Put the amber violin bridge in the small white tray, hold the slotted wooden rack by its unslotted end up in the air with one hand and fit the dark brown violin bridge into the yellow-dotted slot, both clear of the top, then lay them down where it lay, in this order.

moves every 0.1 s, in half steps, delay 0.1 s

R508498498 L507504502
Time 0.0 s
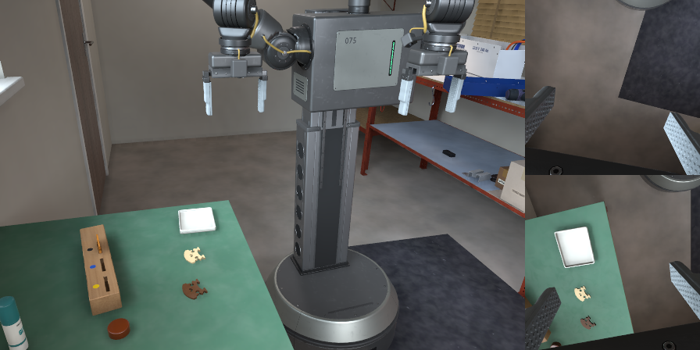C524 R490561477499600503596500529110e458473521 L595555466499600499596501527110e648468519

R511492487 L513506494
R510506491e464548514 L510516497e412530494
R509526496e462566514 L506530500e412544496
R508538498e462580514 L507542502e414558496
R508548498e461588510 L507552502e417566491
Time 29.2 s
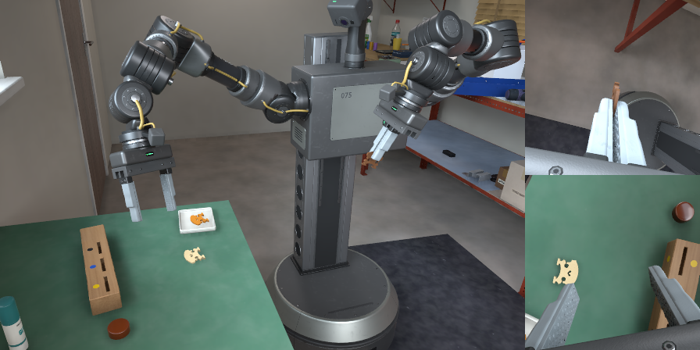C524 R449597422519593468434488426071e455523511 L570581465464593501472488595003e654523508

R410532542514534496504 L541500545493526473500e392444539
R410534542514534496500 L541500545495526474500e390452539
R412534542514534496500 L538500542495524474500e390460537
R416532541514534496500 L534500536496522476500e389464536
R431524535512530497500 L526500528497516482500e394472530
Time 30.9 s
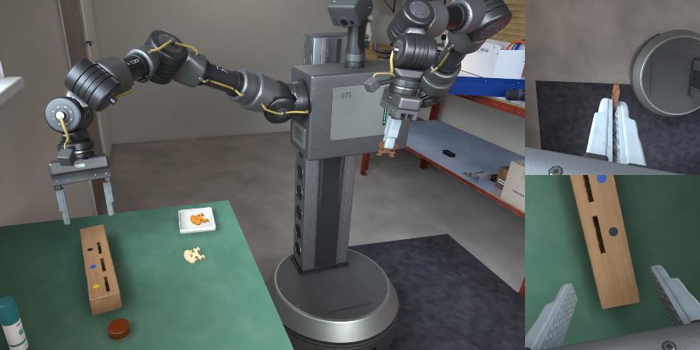C524 R415607435511597477410500456075e452530509 L580579476489599500495499600003e649508518

hold
hold
R517512495495504497497
R519530493493504498494
R519542493
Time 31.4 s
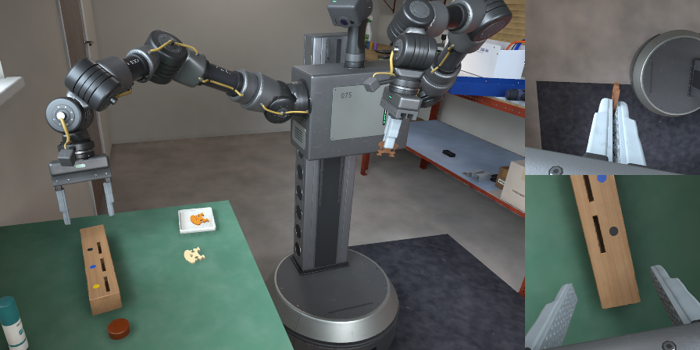C524 R415611435511597477410500457071e451532509 L580579476489599500495500600003e649508518

R519540493493502498496
R519536493
R519532493
R517526493495502495500
R517518493493502496500
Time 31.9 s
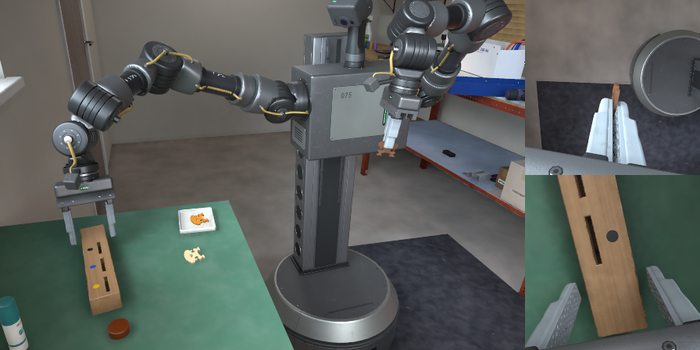C524 R416621433511597476410499457067e449538508 L580579476489599500495500600003e649508518

R517504495
L505506505
R517482495
hold
hold
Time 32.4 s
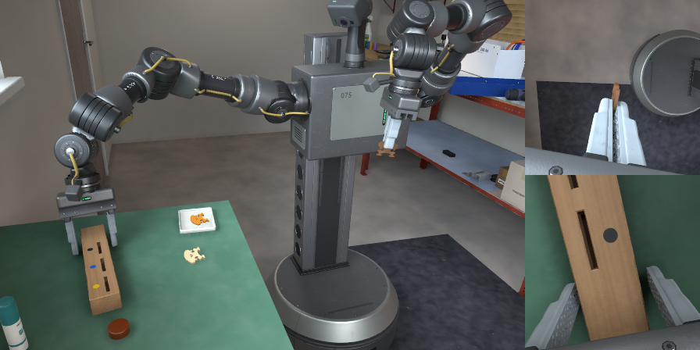C524 R416625433511597476410500457067e448540508 L580579476489599500495500600003e649508518

R517482493493502496460
R517480493493502496460
R517480495493502498460
R517480495493502498460
R517482495493502496490
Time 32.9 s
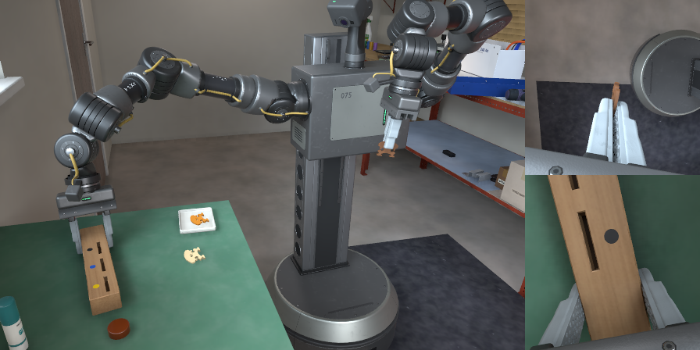C524 R416625433511597476410500457050e448539508 L580579476489599500495499600003e649508518

R517482495493502496490
R515470496493502498490
R516452498
R522432498493500498500
R535428507495498497500
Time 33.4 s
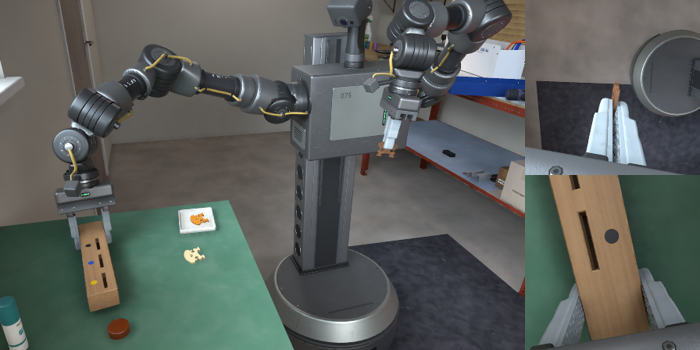C524 R416620433511597476410499456050e449536509 L580579475489599500495499600003e649508518

R556442516499490498500
R585462525502482499500e501506496
R605478530502474499500
R615488536502472499500
R615488536502472499500
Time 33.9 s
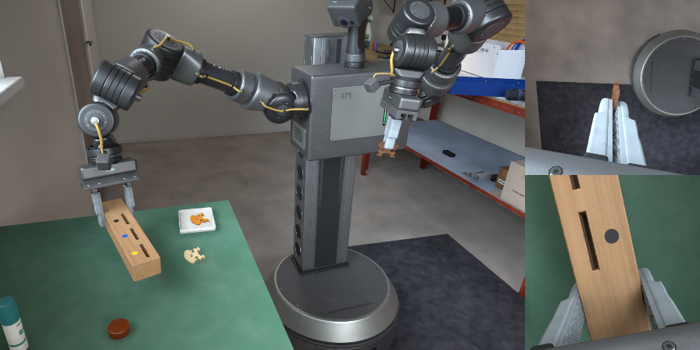C524 R434610439512597479419497442050e449528518 L580579476489599500495499600003e649509518

R615486536502472499500
R614486534502470499500
R613486534502470499500
R613484534502472499500
R612484532502472499500e496512491
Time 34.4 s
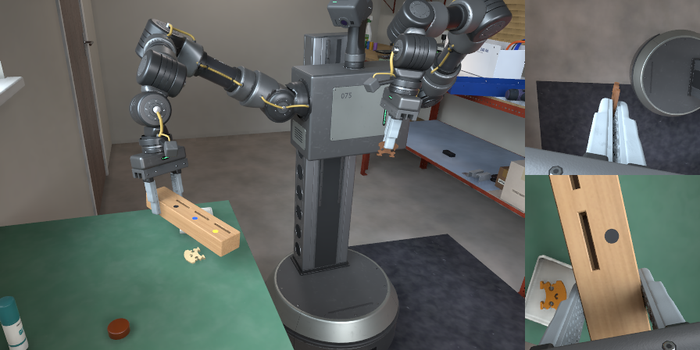C524 R460606447514598483436496423050e450523523 L580579476489599500495499600003e649509518

R612484532502472499500
R614484532504470499500
R614484532504470499500
R614484532502472499500
R612482532502472499500
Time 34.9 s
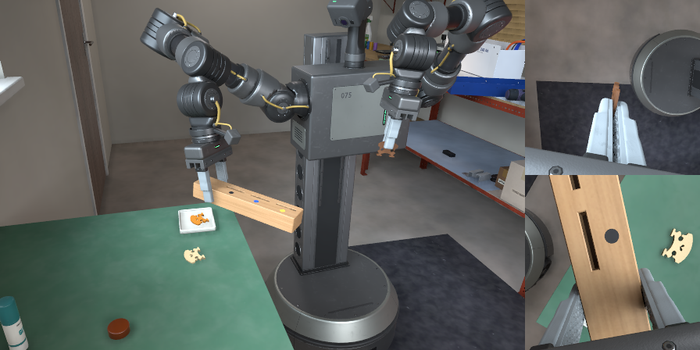C524 R486602456515598489457497410050e455516520 L580579476489599500495499600003e649508518

R612480530502470499500
R609482529502470499500
R611482529502472499500
R612480530502472499500
R610480531500472500500
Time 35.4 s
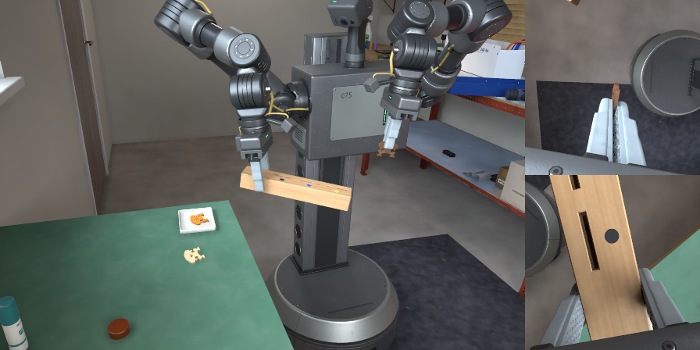C524 R512598464515599495481498402050e468506514 L580579476489599500495499600003e649508518

R607480530500472500500
R605480528502474499500e506510478
R593482525502476499500e490528472
R571488516502482499500e471540475
R544492509501490498500e457542485
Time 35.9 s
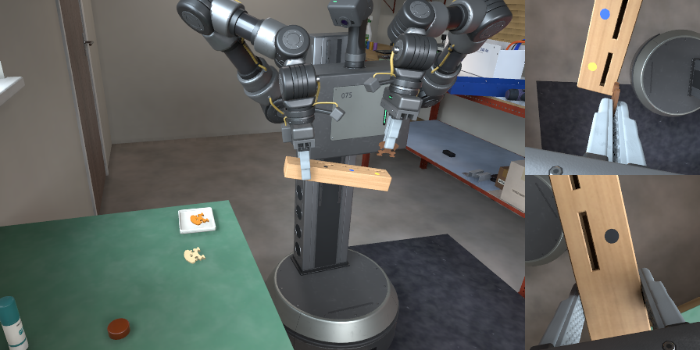C524 R535594471513599500504499400050e482501505 L580579476489599500495499600003e649509518

R521494503e446538498
R508496500499500498500e440536508
Re439534512
hold
R506496498499500498500
hold
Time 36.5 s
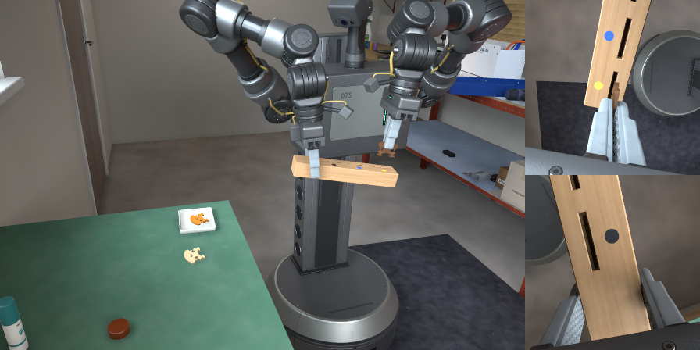C524 R537594472514599500505500400050e483502504 L580579476489599500495499600003e649508518

L503514505
L501528504499500502500
L499538504
L501534504
L501524504
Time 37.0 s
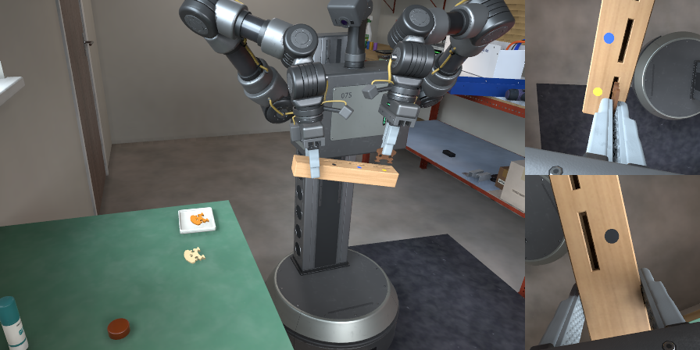C524 R537594472514599500505500400050e483502504 L579585476488599499495500600003e650512515

hold
hold
hold
hold
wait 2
L507504504
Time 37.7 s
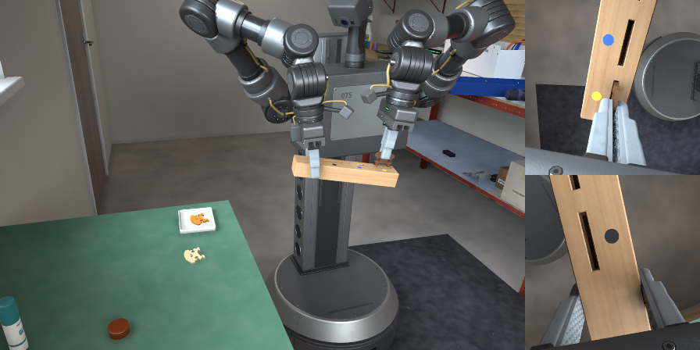C524 R537594472514599500505500400050e483502504 L579586476488599499495500600003e650512515

hold
hold
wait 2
L503506503500498500500
L503510503
L505510505
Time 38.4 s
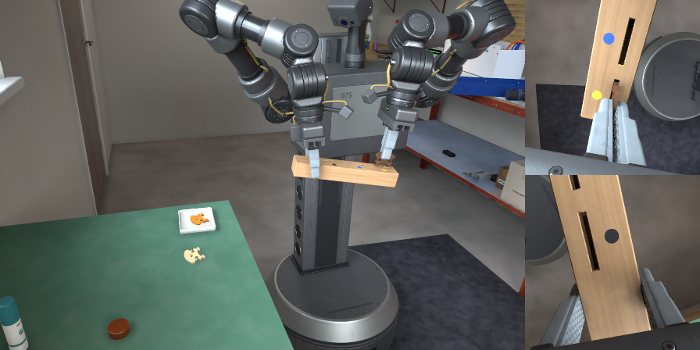C524 R537594472514599500505500400050e483502504 L579586476488599499494501600003e651513515

L505510505
L505508503
L503510503
hold
hold
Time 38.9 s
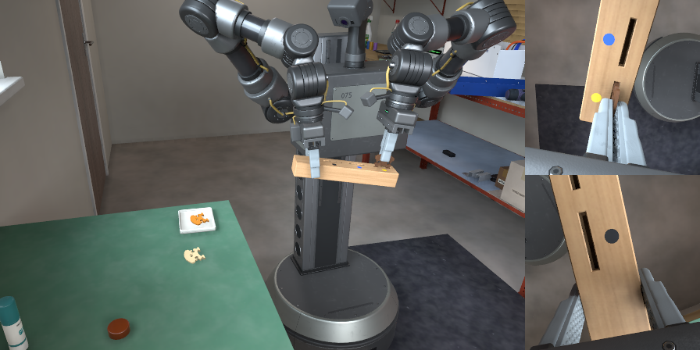C524 R537594472514599500505500400050e483502504 L579588476488599499494501600003e651513514

hold
L505506503
L505510503
L505514503499500498500
L505514503
hold
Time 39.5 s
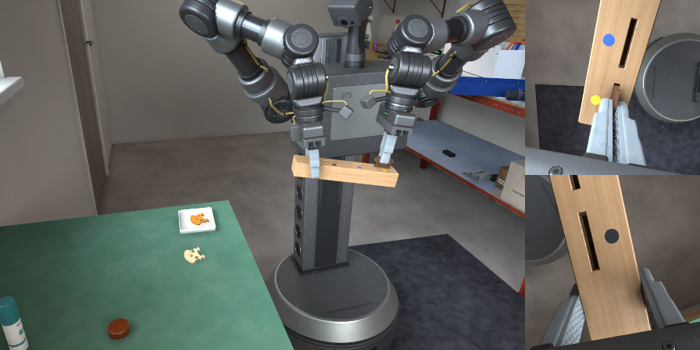C524 R537594472514599500505500400050e483502504 L579589475488599498494501600003e650514514

L505506505
R504496499499500498500
hold
hold
L505504503502500499511
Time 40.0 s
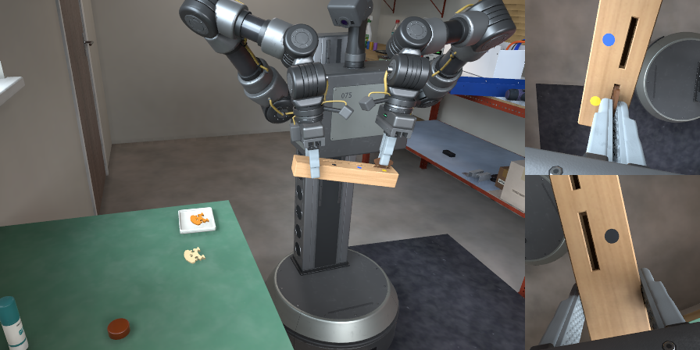C524 R537594472514599500505500400050e483502504 L579590476488599498494501600003e650514513

hold
hold
hold
L505496505500498500503
L507484504
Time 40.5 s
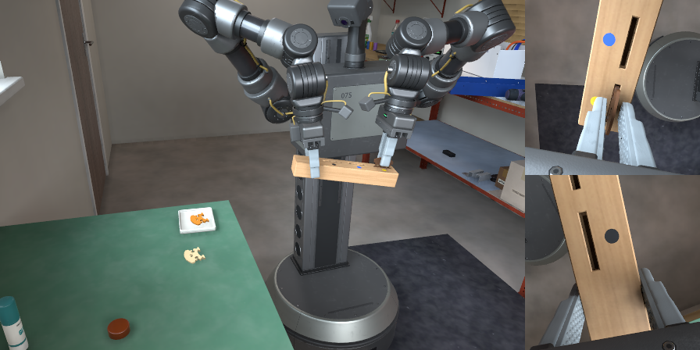C524 R537594472515599500505500400050e482502504 L579590476488599499494501600017e650514513

L510468506500500500505
L510458506
L510458506
L510470506
R506498498 L507484504
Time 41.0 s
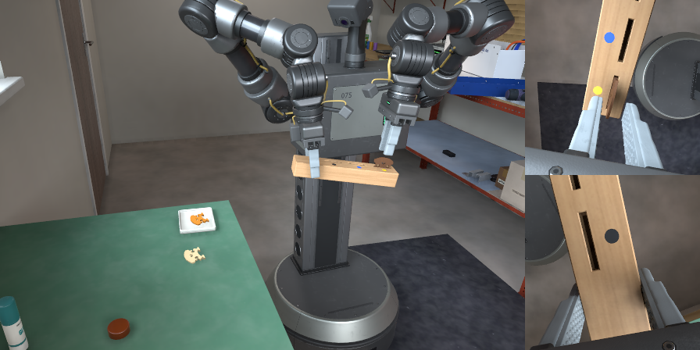C524 R537594472514599500505500400050e482502504 L580580476488599498494501600022e650509518

L507494504
L505502505502500499503
R504496499
hold
hold
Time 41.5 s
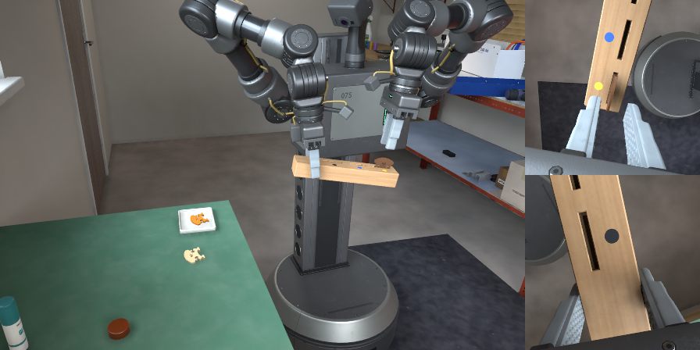C524 R537594472514599500505500400050e483502504 L580579476488599499494501600025e650508518

hold
R483500492499508498500
R459504484499514496500
R429508475497520497500
R412512472497526497500
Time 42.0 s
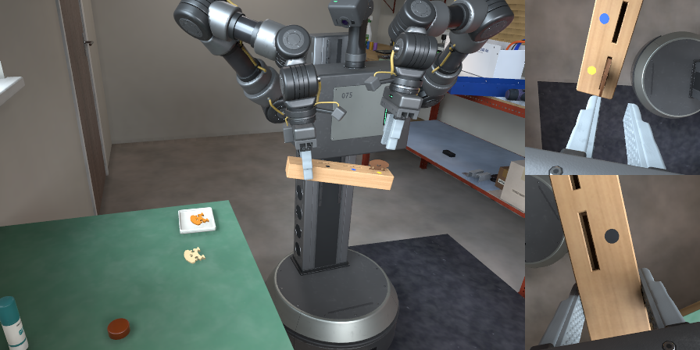C524 R529595469516599499497499400050e475506506 L580579476488599499494501600025e650508518

R405514469499528496500
R404514467499528498500
R404514467498530499500
R404514467498530499500
R403514468497530497500e416586535
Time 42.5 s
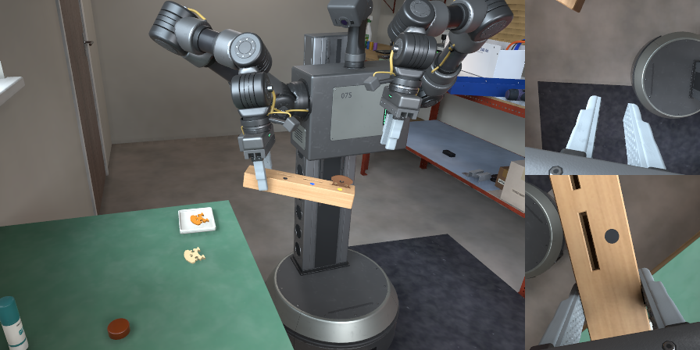C524 R501600460517598493470499405050e459516514 L580579476488599499494501600025e650508518

R403514468497528497500
R404514467497528497500e444562531
R404514467498528499500e456550528
R403512468498530499500e460552521
R403512468497530497500e463556510
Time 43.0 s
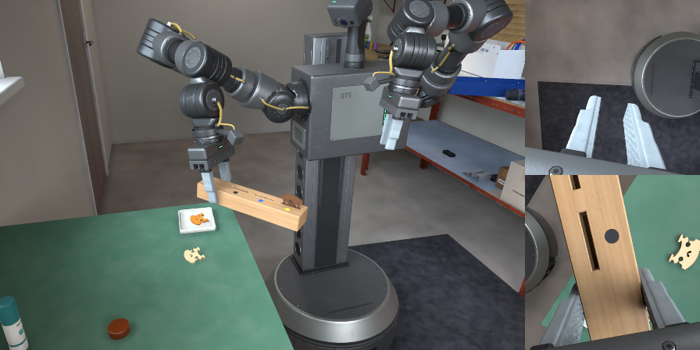C524 R478604453517598489450499413050e450525520 L580579476488599499494501600025e650508518

R403512468497528497500e469552502 L505504505
R404514467497528497500e478548494
R407514469498528499500e485542483
R407514471499530498500
R407512471499530496500
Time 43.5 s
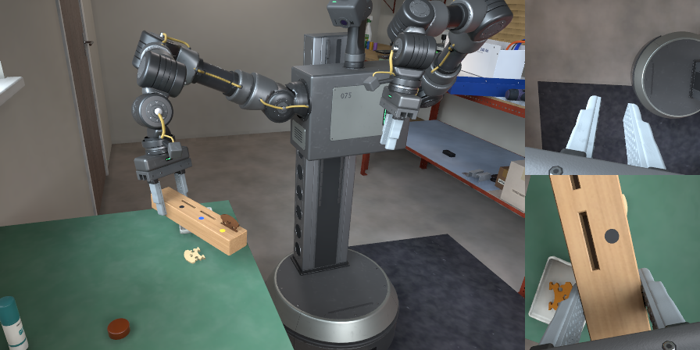C524 R452608445516597484430500429050e446530520 L580578476488599499494501600025e650508518

R407514471497530497500
R405516471497528497500
R407516471497530497500
R410512472497530497500
R416508471493528498500
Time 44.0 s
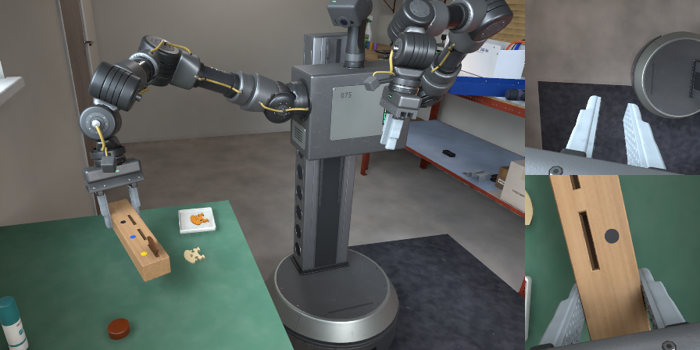C524 R424612436514597479413502451050e448533512 L580579476488599499494501600025e650508518

R442520476491520498500
R474538486492512500500
R499540496
R510526499493504498500
R516512500
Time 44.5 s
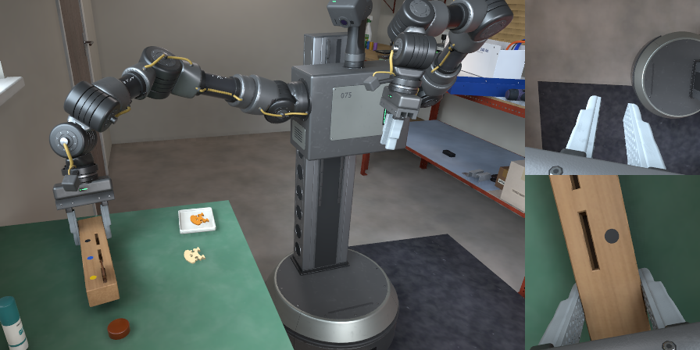C524 R416621433512597477410501457050e449540507 L580579476489599499494501600025e650508518

R518504499
hold
R518488497
R520486499
R521486501493502496500
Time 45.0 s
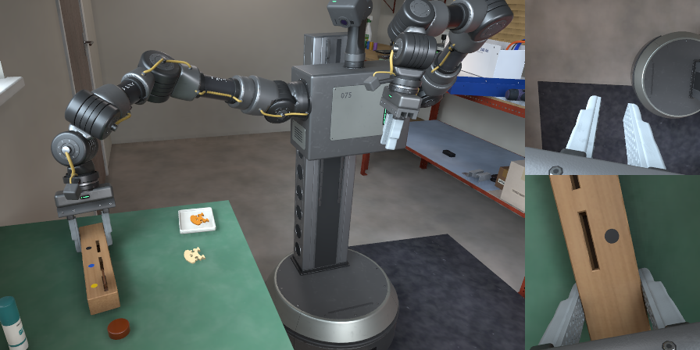C524 R416624433512597477410501457050e448541507 L580579476488599499494501600025e650508518

R521486501
hold
R515480496
R518484497
hold
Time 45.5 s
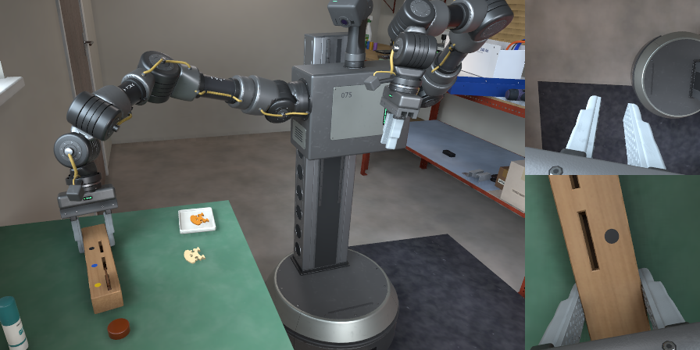C524 R417625435512597478410501456050e447542508 L581578476488599498494501600025e650508518

R513484493
hold
hold
R511484487493504496516
R510480485490504494500
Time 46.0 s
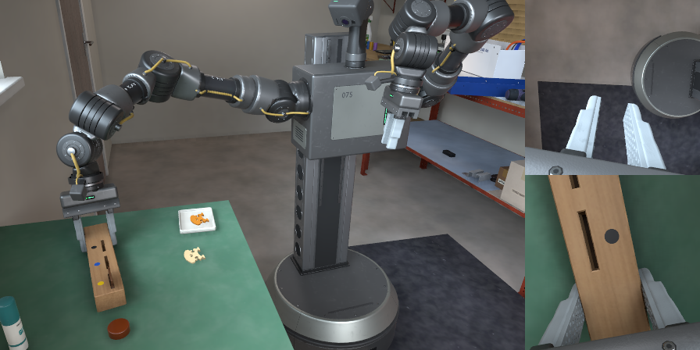C524 R417625435511597479410501456050e447542508 L581578476488599498494501600025e650508518

hold
hold
R510486491492502494500
R511486495493502496491
hold
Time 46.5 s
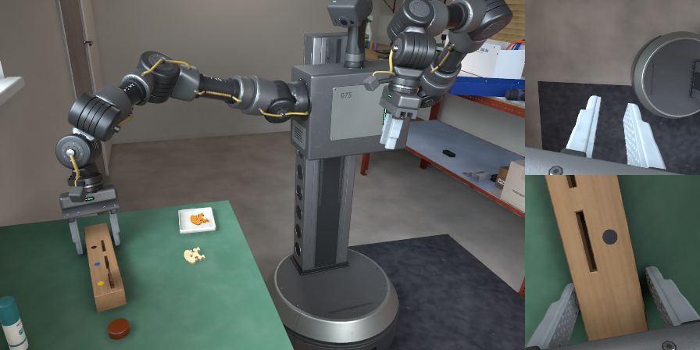C524 R417626435511597479411501455066e447542508 L581578476488599499494501600025e650508518

hold
R518486497
R518480497494504493509 L503506503
R516460500
R515434502494504493516
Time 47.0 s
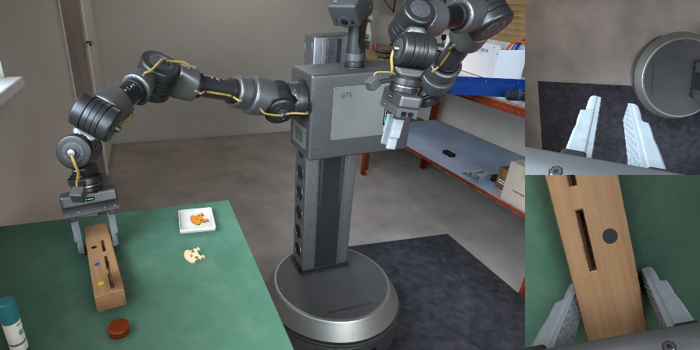C524 R417625436512597480411502455071e447541508 L580579476488599499494501600025e650508518

R511400501
R512386505493504498504
R514384507495504497500 L508504506
R514400507
R512426505
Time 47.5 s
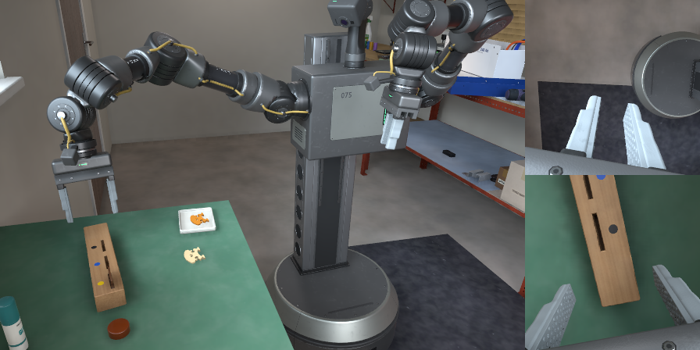C524 R416602438512597480410502456078e453528509 L580579476488599499494501600025e650508518

R512454505
R514480505
hold
R518506504499502498500
hold
